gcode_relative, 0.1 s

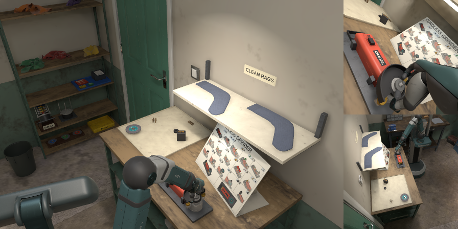R 241 -448 84, -1 1 -100, 35 -94 -2, 22, tips 17 21 107, 17 73 108, 6 44 73. Base. Camera -476 163 1139, 70 -47 -54, -57 -82 -2

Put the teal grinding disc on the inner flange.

G91 G1 X0.0 Y0.0 Z3.4 A0.0 B0.0 C0.0 S21.9
